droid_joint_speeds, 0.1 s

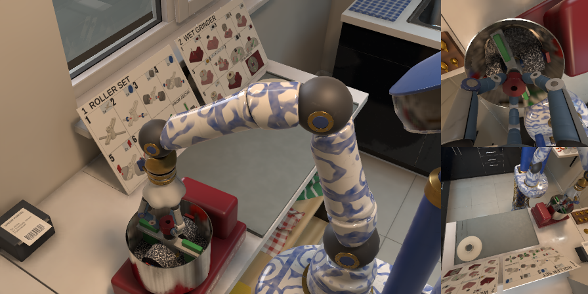R joints -14 12 6 109 0 61 159, 435 131 1086, -2 1 -100, -76 -65 1, 33, tips 0 -24 146, 20 11 146, -23 12 146. Torso joints 589. Base. Camera -42 657 1961, 40 -62 -67, -84 -55 1

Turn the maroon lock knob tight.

[0.00, 0.00, 0.00, 0.00, 0.00, 0.00, 0.00, 0.76, 0.000, 0.000, 0.000, 0.000, 0.000, 0.000, -0.010, 0.003, -0.003, 0.000, 0.000, 0.000, 0.00]
